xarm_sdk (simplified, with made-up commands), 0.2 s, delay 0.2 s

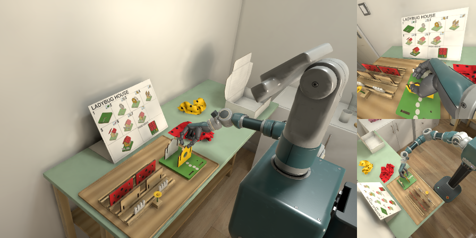R 537 -337 137, 3 71 -71, 100 0 3, 20, tips 15 29 124, 23 64 125, 7 65 125, -10 40 66, -22 40 58. Base. Camera -3 489 903, 49 -68 -54, -78 -62 7
arm.set_servo_cartesian([536.6, -337.4, 136.8, 177.3, -45.0, 91.7])
arm.set_gripper_position(181)
arm.move_thumb(15.3, 29.1, 123.9)
arm.move_index(23.4, 64.4, 125.2)
arm.move_middle(6.6, 64.6, 124.7)
arm.move_ring(-9.6, 40.3, 65.8)
arm.move_little(-21.8, 39.5, 58.2)
base.move(0.0, 0.0, 0.0)

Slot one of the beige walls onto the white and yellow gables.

arm.set_servo_cartesian([540.1, -284.7, 150.3, 178.2, -31.3, 91.1])
arm.set_gripper_position(177)
arm.move_thumb(15.3, 28.7, 123.9)
arm.move_index(23.4, 64.5, 125.2)
arm.move_middle(7.0, 64.7, 124.7)
arm.move_ring(-9.7, 40.2, 66.0)
arm.move_little(-21.2, 38.6, 59.7)
base.move(-0.1, -0.1, 0.0)
